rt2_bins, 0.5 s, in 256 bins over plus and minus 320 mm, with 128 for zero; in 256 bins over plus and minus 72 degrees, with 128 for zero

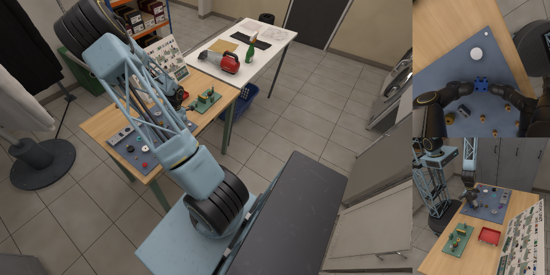R 529 -312 9, 0 0 -100, -82 57 0, 29, tips 0 -27 158, 30 124 157, 0 25 160, -30 124 157. Base. Camera -16 145 863, 36 -47 -81, -80 -60 0

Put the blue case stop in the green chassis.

0 128 128 128 128 128 128 245 128 128 127 128 126 130 128 126 127 128 126 130 128 128 128
